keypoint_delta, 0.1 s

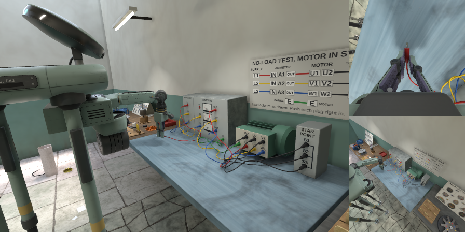R -113 366 1099, -9 99 5, 49 0 87, 11. Base. Camera 437, -2 23 97, 100 8 0

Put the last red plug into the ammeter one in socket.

R500499500505500509495500491
